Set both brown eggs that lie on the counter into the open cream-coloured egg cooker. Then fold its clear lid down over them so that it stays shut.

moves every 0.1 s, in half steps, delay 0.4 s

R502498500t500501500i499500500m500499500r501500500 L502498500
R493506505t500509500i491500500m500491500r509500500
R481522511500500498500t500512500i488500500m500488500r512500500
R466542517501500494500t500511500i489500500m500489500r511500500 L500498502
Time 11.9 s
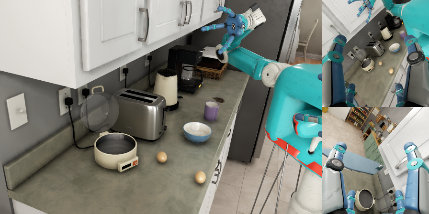C525 R554539494428516433433510574126t500427623i572500623m500572623r428500623e588577585 L600563399461518590588479542126t500573623i573500623m500427623r427500623e650610316

R451560523503498490500t500508499i490500499m500490499r510500499
R445574524502498488500t500506500i489500500m500489500r511500500
R445584524502500486500t500505500i489500500m500489500r511500500
R450588521504500483500t500505500i495500500m500495500r505500500
R456590518503498481500t500507500i496500500m500496500r504500500e530552498
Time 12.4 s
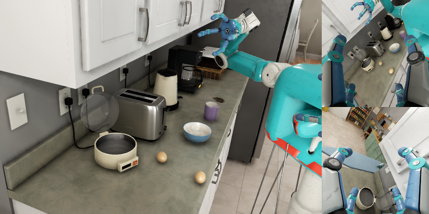C525 R547548497429520432433512574105t500441623i559500624m500559624r441500624e589588585 L600563399461518590588479542126t500573623i573500623m500427623r427500623e650610316

R461594511505498477500t500501500i499500500m500499500r501500500
R469598506505498475500t500506500i484500498m500484498r516500498
R478598499505498475500t500501500i498500500m500498500r502500500
R485600492504498473500t500506499i492500499m500492499r508500499
R494602487506498473500t500501500i506500501m500506501r494500501
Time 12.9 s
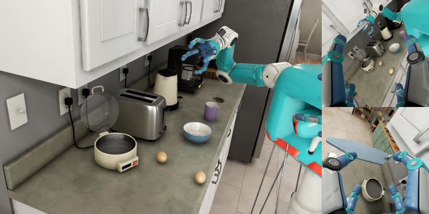C525 R534574502434533432435521573087t500449623i549500623m500549623r451500623e595605584 L600563399461518590588479542126t500573623i573500623m500427623r427500623e650610316

R504600483506498473500i505500500m500505500r495500500
R513598480506498473500
R519598475504498473500
R526596472505498475500
R532594471505498477500
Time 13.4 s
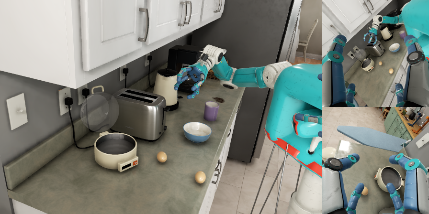C525 R530602500447551433440533573079t500453623i545500623m500545623r455500623e599612583 L600563399461518590588479542126t500573623i573500623m500427623r427500623e650610316

R541590472505498477500
R545588472503498479500
R548586469503498481500
R552584469504498483500
R554580468502498486500
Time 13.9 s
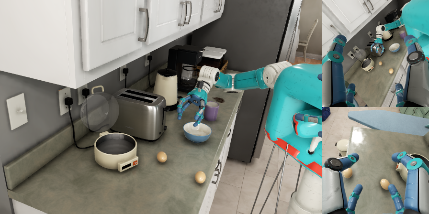C525 R538629492461565434448543573082t500452623i548500623m500548623r453500623e601618581 L600563399461518590588479542126t500573623i573500623m500427623r427500623e650610316

R556574466502500488500
R548560469
R535540475
R520522485500500498500
R509508495
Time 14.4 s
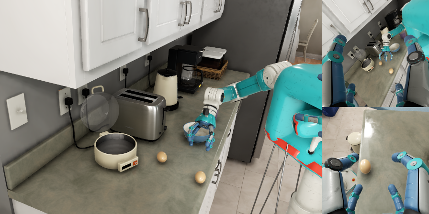C525 R552653483472571436454549574082t500452623i548500623m500548623r452500623e608628576 L600563399461518590588479542126t500573623i573500623m500427623r427500623e650610316

hold
hold
hold
hold
hold
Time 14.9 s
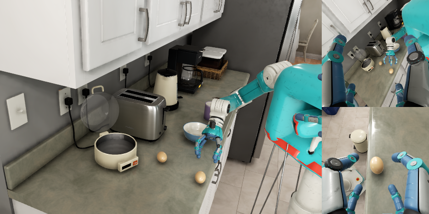C525 R557659479473572436454549574082t500452623i548500623m500548623r452500623e611633573 L600563399461518590588479542126t500573623i573500623m500427623r427500623e650610316

R500496502
hold
R500496500
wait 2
R497514494t500505500i495500500m500495500r505500500
R494530487
R489548477t500505500i495500500m500495500r505500500
R484560470t500505500i495500500m500495500r505500500
R486554472500498500500t500505500i495500500m500495500r505500500
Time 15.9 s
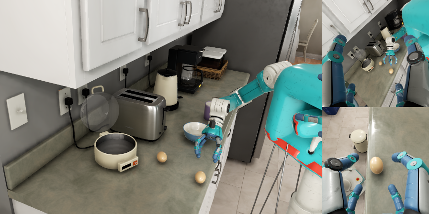C525 R557659479473572436454549574082t500452623i548500623m500547623r453500623e611633573 L600563399461518590588479542126t500573623i573500623m500427623r427500623e650610316

R489540475t500505500i495500500m500495500r505500500
R491528481t500505500i495500500m500495500r505500500
R494518485t500505500i495500500m500495500r505500500
R499508492t500505500i495500500m500495500r505500500
Rt500506500i495500500m500495500r505500500
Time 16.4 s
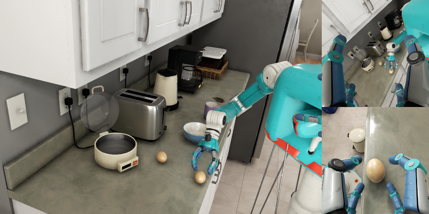C525 R554672473474572436454549574068t500460623i541500623m500541623r459500623e610639566 L600563399461518590588479542126t500573623i573500623m500427623r427500623e650610316

Rt500506500i495500500m500495500r505500500
R500498500t500506500i495500500m500495500r505500500
Rt500506500i495500500m500495500r505500500
Rt500506500i495500500m500495500r505500500
Rt500501500i495500500m500499500r501500500
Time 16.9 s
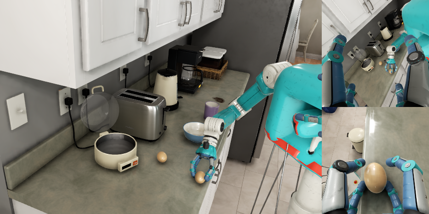C525 R552677470474572436454549574051t500468623i533500623m500533623r467500623e609642563 L600563399461518590588479542126t500573623i573500623m500427623r427500623e650610316

Ri495500500m500500499
Ri495500500r499500500
Ri495500500
Ri495500500
Rt500503499i498500499m500498500r503500499
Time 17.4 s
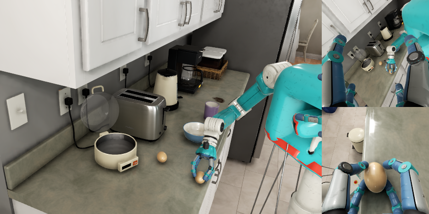C525 R552677470474572436454549574044t500473624i526500623m500530624r470500623e609642563 L600563399461518590588479542126t500573623i573500623m500427623r427500623e650610316

R502496500t500507497i494500497m500493498r509500497
R500484502t500510497i489500495m500488497r514500496
R496466503t500510496i487500494m500486496r515500495
R483448508500504500500t500509497i488500495
R466436515500508500500t500507497i490500496m500490497r512500496
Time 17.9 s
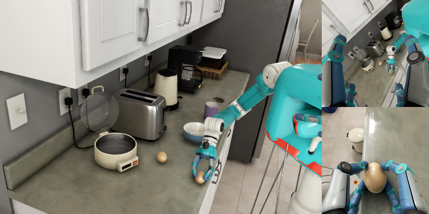C525 R552677470474572436454549574043t500474623i523500623m500530623r470500623e609642563 L600563399461518590588479542126t500573623i573500623m500427623r427500623e650610316

R443434524502514500500t500506498i493500497m500492498r510500497e464486501
R425438530502520500500t500507498i491500497m500491498r512500497
R414448536502526498500t500508497i490500496m500489497r513500496
R410456537502528498500t500509497i488500495m500488496r514500495
R408460537502530500500
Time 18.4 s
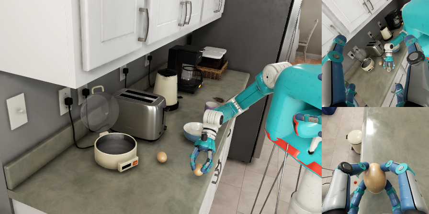C525 R547665472471572437457549576040t500475623i521500622m500529622r471500623e602639564 L600563399461518590588479542126t500573623i573500623m500427623r427500623e650610316

R406464539502532500500
R404470539502534500500t500507497i490500496m499490497r512500496
R404472537502536498500t500506498i493500497m499492498r510500497
R402474538502536498500i492500497r511500497
R402478538502534500500m499492498r510500497
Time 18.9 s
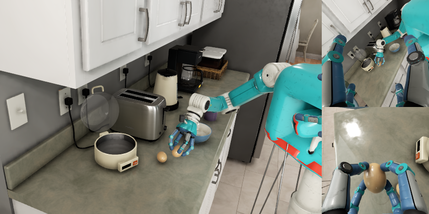C525 R522653483458574447478548585040t500475623i521500622m500529623r471500623e590635562 L600563399461518590588479542126t500573623i573500623m500427623r427500623e650610316

R404482537502532500500m499491497r511500497e453488466
R404484537502532500500t500508497i490500496m499490496r512500496e452486462
R402486538502530500500t500509497i489500496m499488496r514500496e448480461
R400490536502528500500m499488496r514500495
R404498533502524500500m499488496
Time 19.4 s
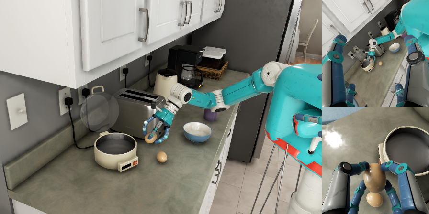C525 R495647494445575464507547588041t500475623i522500622m500529623r471500623e577631555 L600563399461518590588479542126t500573623i573500623m500427623r427500623e650610316

R411504530502518500500m499488496
R432510521500512500500i489500495m499488496
R457514510
R480510503
Rt500507497i491500496m499490497r512500496
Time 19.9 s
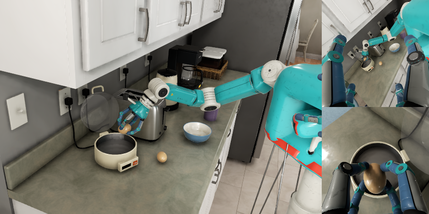C525 R469646504439577480530545584040t500475623i521500623m500529622r471500623e563623544 L600563399461518590588479542126t500573623i573500623m500427623r427500623e650610316

Rt500506498i493500498m499492498r510500497
Rm499492498
R502496502m499492498
Rm499492498
Rm499492498
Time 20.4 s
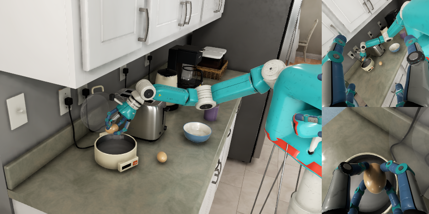C525 R460648506438577482533546583040t500475623i521500622m500529622r471500623e560621541 L600563399461518590588479542126t500573623i573500623m500427623r427500623e650610316

Rm499491497
Rm499491497
R502496502m499491497
Rm499492498
Rm499492498
R503498492m499492498
R503502477m498491497
R502514459i492501497m498491497
R500528443m498491497
R501544445m498492498
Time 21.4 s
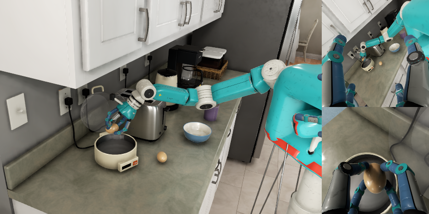C525 R460648506438577482533546583041t500475623i522500623m500529623r471500623e560622541 L600563399461518590588479542126t500573623i573500623m500427623r427500623e650610316

R501554464500502500500m498492498e505522463
R502552484m498492498
R503540495m498491497
R504526499i492501497m498491497r510501497
R502518500i492501497m498491497r510501497
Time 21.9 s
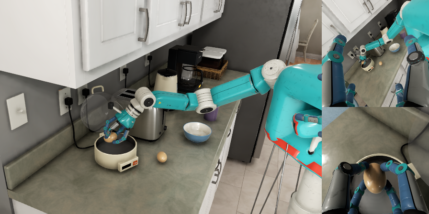C525 R460656494438577482533545583041t500475623i522500623m500529623r471500623e559625532 L600563399461518590588479542126t500573623i573500623m500427623r427500623e650610316

R502512500i492501497m498492498r510501497
Ri492501497m498492498r510501497
R502504502t500507497i491501496m498490497r511501496
Rt500508497i489501496m498489497r513501496
Rt500509497i488501495m498488496r514501496
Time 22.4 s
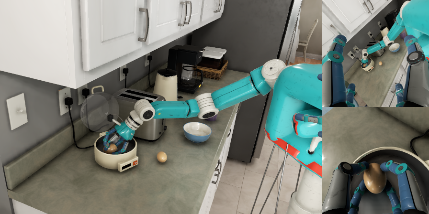C525 R460665493438576483533546583040t500475623i522500623m500529622r471500623e561627530 L600563399461518590588479542126t500573623i573500623m500427623r427500623e650610316

R502504502t500505498i494500498m499494498r507500498
Rt500500501i500500501m500501500r500500501
Rt500498500i502500500m500502500r498500500
Rt500497500i503500500m500503500r497500500
Rt500496499i504500499m500504500r496500499
Rt500491500i512500500m500508501r491500500
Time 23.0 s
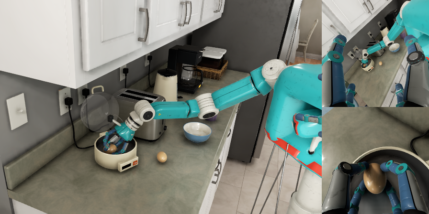C525 R460665493438576483533546583041t500474623i522500623m500529622r471500623e561627530 L600563399461518590588479542126t500573623i573500623m500427623r427500623e650610316

Rt500492500m500509501r489500500
Rm500510501r489500501
Rm500510501r489500501
Rm500510501r490500501
R506496503m500510501r490500501
